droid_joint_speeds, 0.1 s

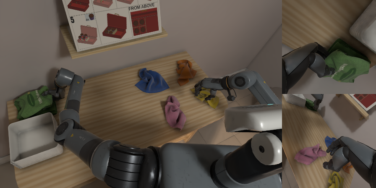R joints 24 58 -20 106 -100 68 155, 506 -154 1003, 0 1 -100, 57 82 1, 35, tips 17 21 123, 26 72 125, 6 72 125, -15 72 121. L joints 28 50 -25 53 29 -69 -77, 544 667 851, -5 90 -43, -22 41 88, 34, tips 16 -21 124, 26 -72 125, 6 -72 125, -15 -72 121. Torso joints 708. Base. Camera -49 231 1757, 58 -7 -81, 1 -100 10

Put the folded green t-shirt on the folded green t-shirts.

[0.00, 0.00, 0.00, 0.00, 0.00, 0.00, 0.00, 0.64, 0.000, 0.000, 0.000, 0.000, 0.000, 0.000, 0.000, 0.000, 0.000, 0.000, 0.000, 0.000, 0.02, -0.06, -0.03, 0.08, -0.06, -0.08, 0.10, 0.65, 0.000, 0.000, 0.000, 0.000, 0.000, 0.000, 0.000, 0.000, 0.000, 0.000, 0.000, 0.000, 0.000, 0.000, 0.000, 0.00]
